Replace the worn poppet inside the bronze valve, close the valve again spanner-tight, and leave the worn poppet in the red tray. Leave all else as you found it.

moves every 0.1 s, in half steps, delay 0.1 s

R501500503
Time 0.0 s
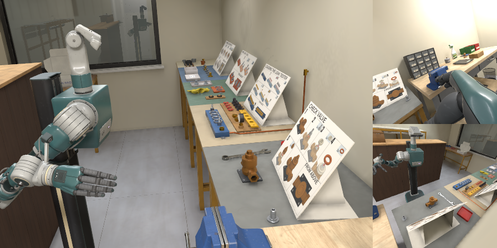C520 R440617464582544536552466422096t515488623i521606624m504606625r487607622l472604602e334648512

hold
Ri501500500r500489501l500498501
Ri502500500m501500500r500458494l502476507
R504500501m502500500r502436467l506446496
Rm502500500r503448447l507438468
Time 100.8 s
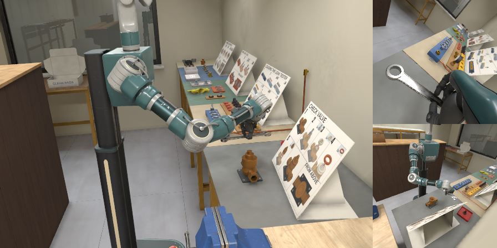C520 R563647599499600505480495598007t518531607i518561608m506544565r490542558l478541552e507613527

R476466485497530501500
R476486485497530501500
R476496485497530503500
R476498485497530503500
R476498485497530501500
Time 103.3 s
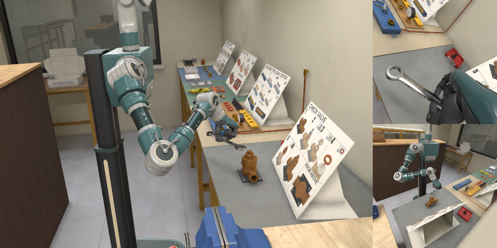C520 R537643578495600496583507555007t518531607i518561608m506544565r490542558l478541552e476621502

hold
R504500495501500498500
R510502489502502494500
R510504489
R507504492
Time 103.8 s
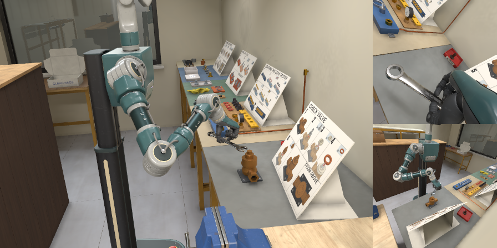C520 R539644577496600497584504554007t518531607i518561608m506544565r490542558l478541552e475620501

R508506496
R508506496
R506504496
R504504495
R501508498497500497500
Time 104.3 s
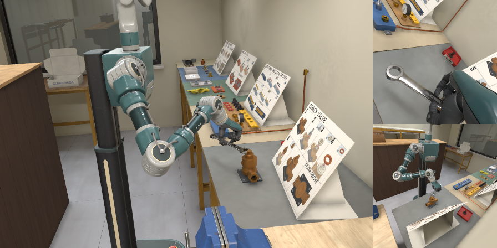C520 R541646575497600498584504554007t518531607i518561608m506544565r490542558l478541552e474620500

R499510502493500491500
R497516503487500484500
R497520503482500481500
R499524504480500478500
R499526502479500475500
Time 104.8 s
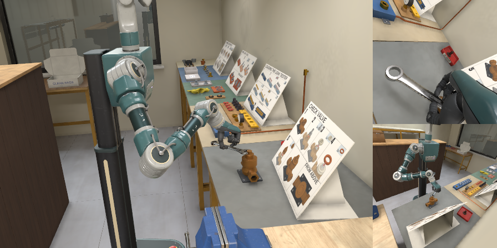C520 R542650574509599487584500554007t517531607i518561608m506544565r490542558l478541552e472622501

R500524500479500475500
R501522498480500478500
R503518499485500484500
R500512500490500488500
R499504502494500494500
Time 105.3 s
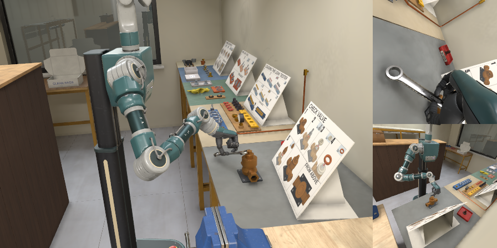C520 R543656573527592471583493555007t518531607i518561608m506544565r490542558l478541552e468626503

hold
hold
R499500502499500497500
R499502502496500494500
hold
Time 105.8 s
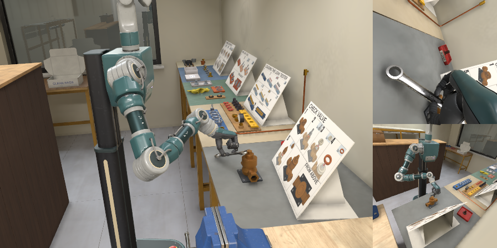C520 R543657573529590469583492555007t518531607i518561608m506544565r490542558l478541552e467627504

hold
hold
R499500502t500502499i501497499
Rt499500500i500499500
Rt500499500i500501500
R497498501t500498500i500502500
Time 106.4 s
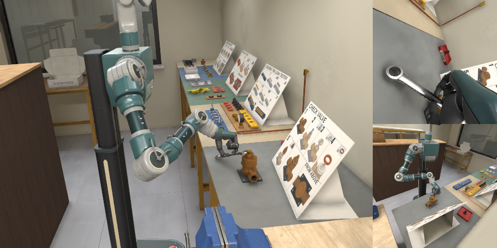C520 R543657573530590468583492555007t518531607i518561608m506544565r490542558l478541552e467627504

Rt500497500i500503499
Rt500497500i500503500
Rt500494500i499507500m500499504r500499502l500499502
Rt500496500m500500506r500498504l501497503
Rm500500506r500497504l501498504
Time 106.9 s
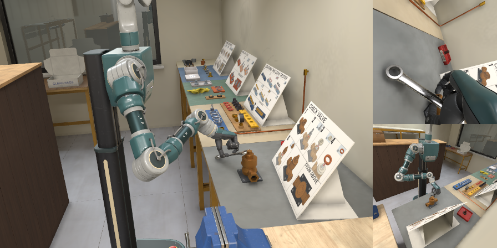C520 R543657572530590468583492555015t517525607i517567608m506544567r490542559l478541553e467627504

Ri500501499m500500505r500498504l500500502
R499500504499500497500m500500504l500500502
R495504507496498494500r500500502l500500502
R489512517494498494500r500500502
R479522533495498492500l500500502
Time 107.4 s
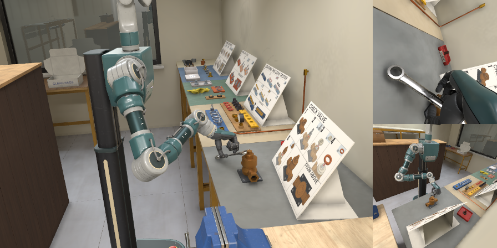C520 R543658573533588466582490556018t517524607i517569607m506544574r490539564l478539557e466627504

R474530542495498492500r500501502
R474530544l501500502
R479524535497500497500
R485516524
R491510514
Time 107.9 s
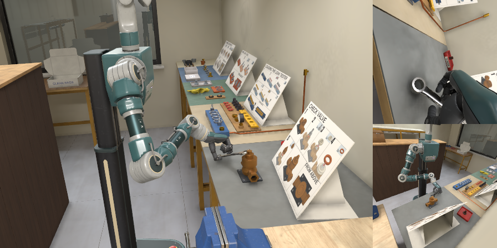C520 R538664583538585464581488557018t517524607i517569607m506544574r490540566l479539560e463634512

R496502505
hold
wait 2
Rt500505499i500495500
hold
hold
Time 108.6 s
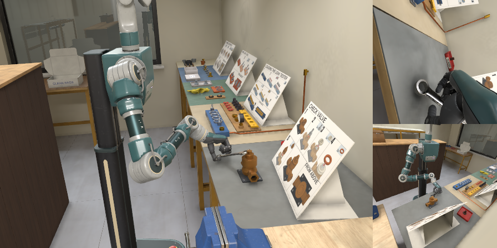C520 R537665584538585464581488557015t517526607i517567607m506544574r490540566l479539560e462635513

Rt500502500i501495500
hold
Rt500502500i501495500
Rt500503500i500501500
Rt500502500
Rt500502498i500496498m500500499r500500499l500500499
Rt500505497i501491496m500500497r500500497l500500497
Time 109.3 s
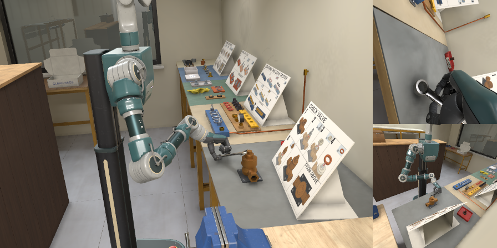C520 R537665583538585464581488557008t517531607i518563608m506544574r490540566l479539560e462635513

Rt501509496i502488495
Rt501509496i502491496m500500497r500500497
Rt501511496i502490496m500500497r500500497l501501498
Rm500500497l501501498
Rm500500497r500500497l501501498
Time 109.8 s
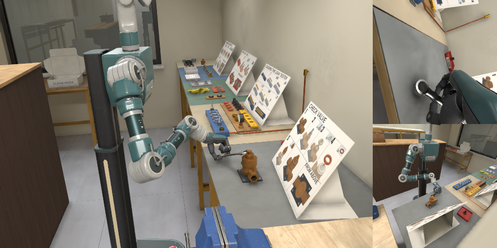C520 R537665583538585464581488557005t518532606i519560607m506544570r490540562l479539556e462635513

Rm500500497r500500497l500500498
hold
R499496504501500503500m500500497r500501497l500500498
R497490503504498506500
R495482502509498510500e512488485
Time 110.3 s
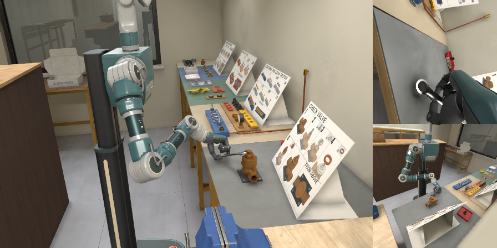C520 R537665584537586464582489557005t518533606i519560608m506544566r490540559l479540553e462635513

R494472504517500517500t501507497i501492497m500501498r500501499l500501499e516484485
R496462505522500523500l500501499
R501458504525500526500t500507497r500501499
R502456501526500527500t500508497i502492496r499501499l500501499
R498456493526502529500
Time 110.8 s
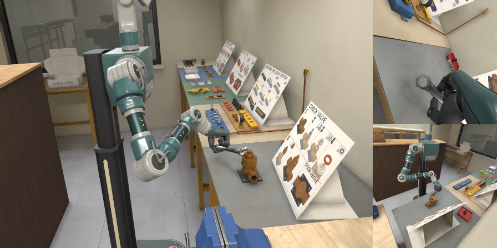C520 R535658586522595479582493556000t519538604i519552606m506545563r490542557l478541552e467631510

R499460491525500526500t499509496i501492496r499501499
R505466498522500523500t500509496i501492496
R511476500515500516500
R507486498t501510495i501492495r500501500
R501492496503500503500i502491495
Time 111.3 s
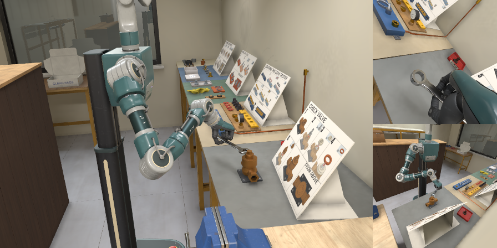C520 R536649585501600499583500556000t518540605i520550606m506545562r489543556l478542551e471627507

hold
hold
R499500502t501511494
hold
hold
R494498506
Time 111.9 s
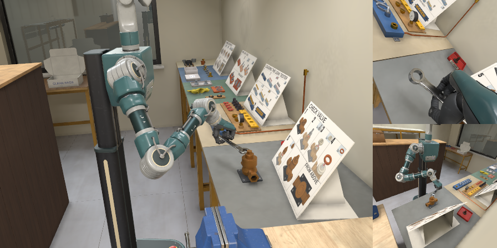C520 R536648584500600500583500556000t518540606i519550607m506545562r490543556l478542551e472626506

R492498510
R503500510
R514500503
R503498491
R489498483
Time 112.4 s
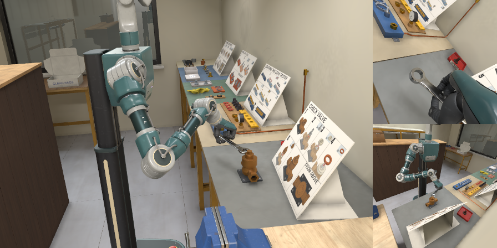C520 R537648585500600500583500556000t518540606i519550607m506545562r490543556l478542551e473627507

R497498490
R516498502
R517498500
R505500491
R502498488
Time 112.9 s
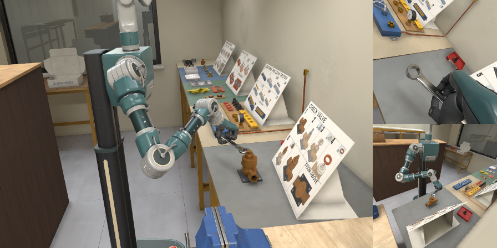C520 R539648583500600500583500556000t518540606i519550607m506545562r490543556l478542551e473625505

R507498492
hold
hold
R499498502
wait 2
R496500501504500501500
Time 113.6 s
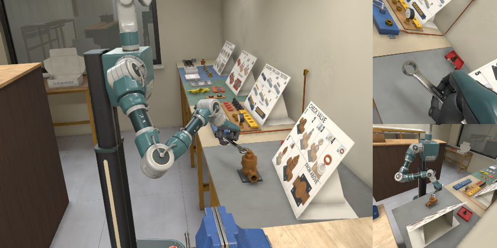C520 R540648581500600500583500556000t518540606i519550607m506545562r490543556l478542551e472625504

R492500497507500505500
R489502494512500509500
R488502493517500511500
R488502493521500512500
R488502493522500515500
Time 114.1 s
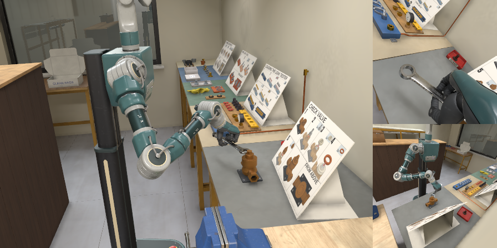C520 R538649580494599509583500556000t518540606i519550607m506545562r490543556l478542551e469624501

R491502495521502514500
R495502496519502513500t502511494i502492494
R496506499513502511500t501509496i501495496m500500501r500499501l501499501
Rt501507496i501497496m500499503r500499502l501499502
R496510499t501506497i501498497m500499505r501498504l501498503
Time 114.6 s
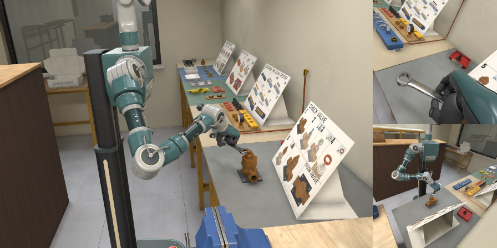C520 R536648579486596523583499556000t517539608i519550609m506545562r489543555l478542551e466622498

Rt501505497m500499505r501498505l501499504
R496508499504502506500t501507496i501495495m500500504
R498508499497502501500
R498506499491502497500t501506496i501496495m500500503r500499503
R500504500492502497500
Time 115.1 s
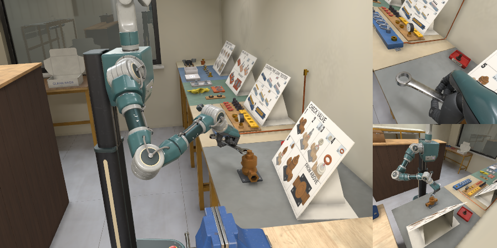C520 R536649579487597521583499556000t517540608i519552610m507544567r490541559l479540555e466622498

R501502498496502501500
R503500497t502508495i502493494m500500502r500501500
R505500498502500501500t502509495m500500501r500501499l500500499
R508500495
R507502492t501507496i499494495m500500501
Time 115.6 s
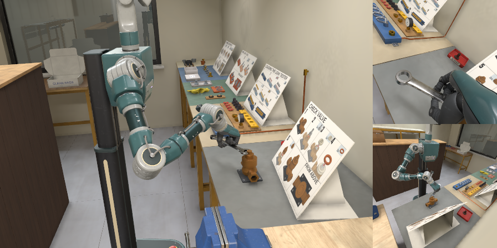C520 R537649578489598516583500556000t518541608i521551610m506544566r490541561l479540555e466622499

R509500493501502503500t500506496i498495496
R510500491
R510500491
R507500492
hold
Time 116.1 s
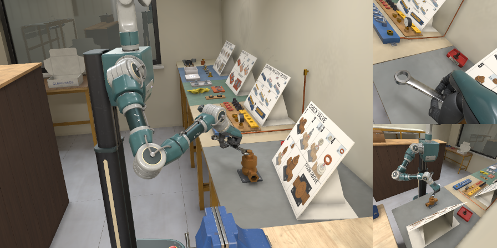C520 R539649577489598517583500556000t517540608i519551609m506545566r490541560l478540555e467622498

hold
R504496495
R502494494503500503500
R504494495
R505496493504502501500
R505496493
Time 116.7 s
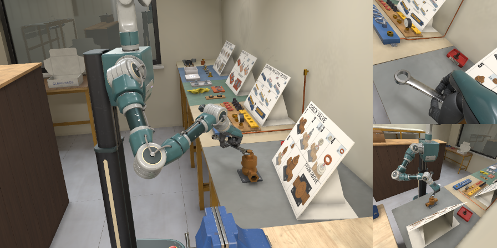C520 R539649576488598518583500556000t517540608i519551609m506545566r490541560l478540555e467621498

R505498493
hold
hold
hold
hold
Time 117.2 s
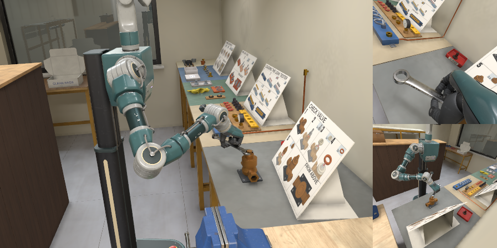C520 R540648576488597519583500556000t517540608i519551609m506545566r490541560l478540555e467621498

R506504500491502495500t501508495i502493495m500499502
R509510505483504489500t502512492i503490492
R511506510481504489500t502514490i502488490
R510500514483506489500
R516500514484508490500t503517489i503486489
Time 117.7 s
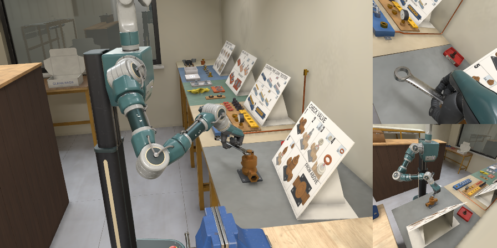C520 R542650576495600507584500554000t517541607i519551608m507544566r490541560l478540555e469622500

R520502516488510493500t503519486i503484487m500500501r500500499l500500499
R519502518492512497500m500501500
R513500516496514499500m500501499r500501499
R506498517499510497500t505527478i506476477m500501499r500501498l501501498
Rm500500498
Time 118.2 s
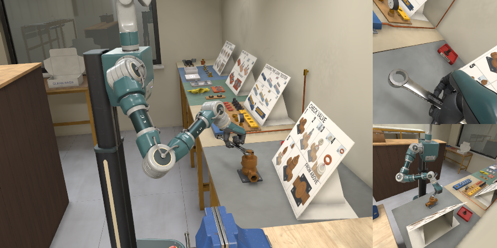C520 R546651578500600500590500544000t517541607i520550608m507545566r490542559l478540554e474626506

Ri506476477m500500498r499501498l500501498
R499500504m500500498r499501498
Rt506526478
Rt506525478i507477477l500500499
hold
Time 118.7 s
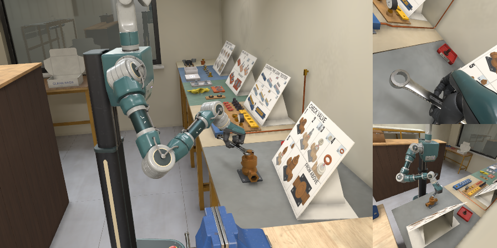C520 R546651579501600500590499544000t517541607i519550608m507545563r490543556l478542551e473626507

Rt506524478i507478478
Rt505523479i506479479m500501499r500501499
R501496509t504519483i505483483m500501497r500501498l500501498
R501496520500504500500t503515487i504487487
R504496531499506502500t502511491i503491491m500501497r500501498
R501496539499508502500t501506495i501495495m500501498r500501498l500501498
R499494542500508500500t500502498i501500499m500501498r500501498
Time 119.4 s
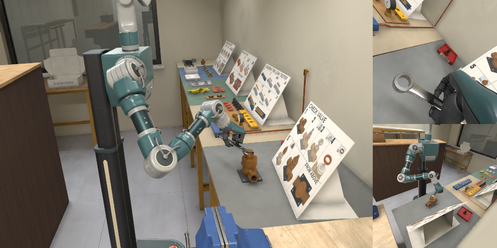C520 R547651582500600500591500541000t517540605i520549606m507546560r490544554l477543549e475628510

R499494542500508500500t500499500i501502501m500499501r500501500l501500501
R501496539500508500500m500498504r500499503l501498503
R503496533500508500500t502504499i499500500m500498506r500498505l501498505
R503494527499506502500t504516492i502489493m500499506r500498505l501498505
R502494518t506526483i504481484l501499503
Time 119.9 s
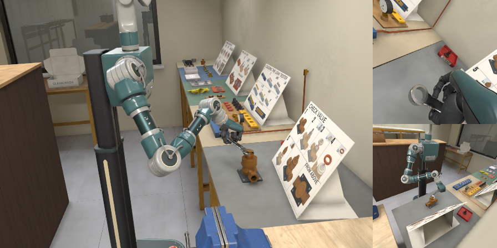C520 R546651590501600501594499534000t516536606i520550606m507544564r490542557l478541552e477631518

Rt506528480i505481483m500501500r500501499l501500500
Rt505523486i505484486m500500497l500501498
Rt504518489i504487489m500500497r500501497
R505496508498502499500t503513492i503491492m500500497l500501498
R512496509498506499500t503509495i502495495m500500497r500501498l500501498
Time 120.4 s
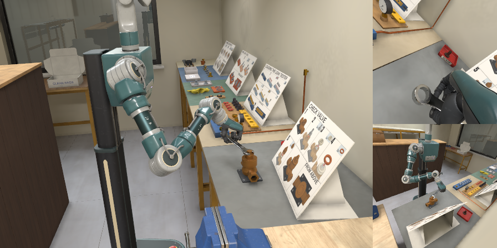C520 R546651591500600500594500533000t516539605i520549606m507545564r490543557l478542552e478632519

R520496509499510502500t502508496i501496496m500501497r500501498
R529496508499514502500t502507497i502498497m500500498
R537498509500518500500t502505498i502499498
R542498509500524500500t501502500i500502501m500499501r499500501l500499501
R547498506497526501500m500498503r500499503l501499502
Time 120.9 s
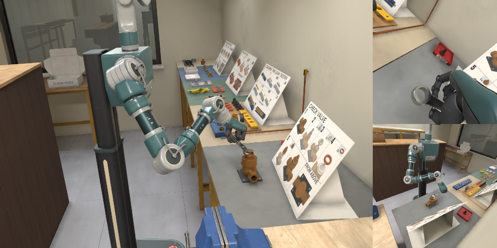C520 R552652592501600501598499522000t516537605i522548604m507546561r490544555l478542550e480633523

R552500504497526501500t502511495i500497498m500498505r500498504l501498504
R554500503499528502500t504522486i503486489
R558500500499530502500t506530478i504480482m500500501r500500501l500500501
R559500496499528502500t506529480i503485488m500501498r500501498l500501499
R558498491499526502500t505525485i504486488m500500497l500501498
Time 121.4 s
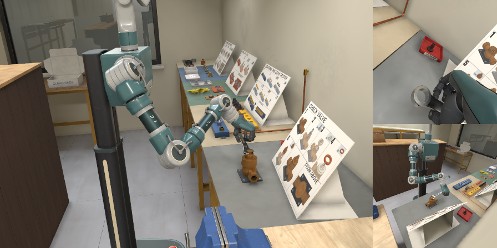C520 R563653592501600500600499497000t516537604i520546605m507544566r490542558l478541553e486633533

R555496488499524502500t504519490i504490491m500500497r500501498l500501498
R551494489499522504500t503515493i503494494m500500497r499501498l500501498
R547494487501518504500t502510496i501497496r499501498l500501498
R543492488501514504500t501505499i501502500m500501497r500501498l500501498
R538492488500510506500t501502500i501504501m500501499
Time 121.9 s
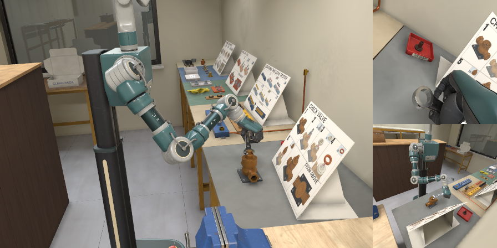C520 R570653591503600500598497479000t516537604i520547605m507545561r489544555l478542550e489633539

Rt501503500m500500502r500499501l501499501
Rt501505498i500501500m500499505r500498503l501498503
Rt502517491i502490493m500499506r500498504l501498504
Rt504527482i504482485
R521490495t504528481i504483486m499500500r499500500l501500500
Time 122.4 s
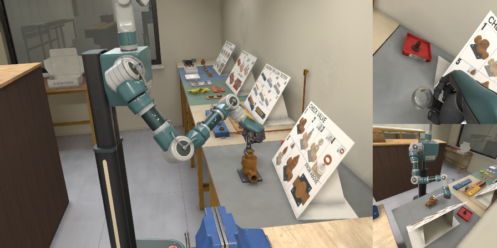C520 R571653590503600499597496477000t517535605i520547604m507544565r490542558l478541553e490632540

R503488499502498507500t504523486i504488490m500500497r500501497l500501498e513490494
R487484502501492509500t502518491i503492493e504494489
R475482506501490509500t501512495i502495496m500500497l500501498e499498491
R465484509502492507500t501510496i502496497m500501497r500501498l500501498
R467490509501494504500t502511493i503494494m500501498
